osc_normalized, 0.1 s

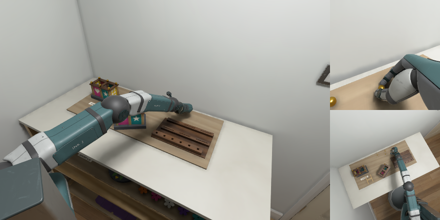R 335 -785 24, 54 -20 -82, -35 -94 -1, 3, tips 16 34 125, 16 59 126, 7 44 67. Base. Camera -340 -194 724, 65 -44 -62, -53 -85 4

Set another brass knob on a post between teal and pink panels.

[0.005, 0.013, 0.050, 0.000, 0.000, 0.000, 1.00, 0.000, 0.000, 0.000, 0.000, 0.000, 0.000, 0.000, 0.000, 0.000, 0.000, 0.000, 0.000]
